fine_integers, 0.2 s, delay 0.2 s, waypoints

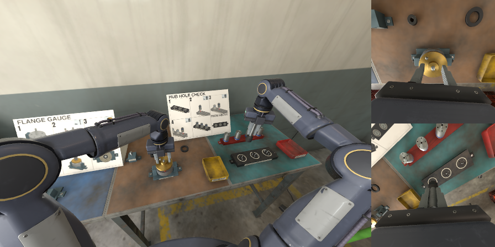R 485 -380 186, 0 0 -100, -39 -92 0, 16. L 430 55 102, 0 0 -100, 3 -100 0, 44. Base. Camera 60 -10 584, 80 -8 -60, -10 -99 0
48491,-38035,18582,30785,-6190,35,1550,42953,5540,10186,31374,421,-2,4366,0,0,0

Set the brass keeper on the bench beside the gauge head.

48446,-38033,18660,30842,-6097,53,0,42982,5598,9339,31411,291,-56,4366,63,6,2
